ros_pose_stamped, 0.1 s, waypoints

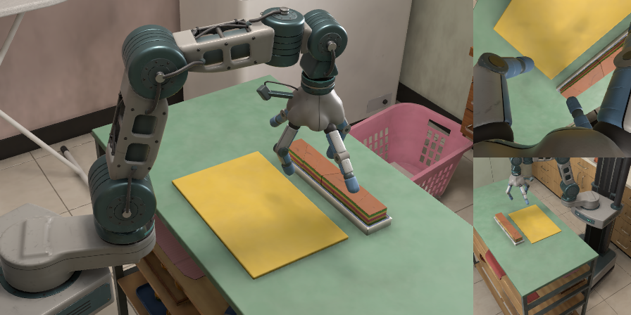R 516 -270 186, 0 0 -100, 97 -22 0, 80, tips 0 -49 157, 124 0 138, 0 49 158, -124 0 138. Base. Camera -356 -944 982, 57 57 -59, 71 -70 1
pose: {position: {x: 0.5155, y: -0.2699, z: 0.1856}, orientation: {x: 0.782, y: 0.623, z: 0.001, w: 0.000}}
gripper: {position: 0.0797}
thumb: {thumb_x: 0.0000, thumb_y: -0.0495, thumb_z: 0.1574}
index: {index_x: 0.1241, index_y: 0.0000, index_z: 0.1379}
middle: {middle_x: 0.0000, middle_y: 0.0492, middle_z: 0.1578}
ring: {ring_x: -0.1242, ring_y: 0.0000, ring_z: 0.1378}
base: {forward: 0.0000, left: 0.0000, turn_left: 0.000}

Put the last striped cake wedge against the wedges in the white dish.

finished: true
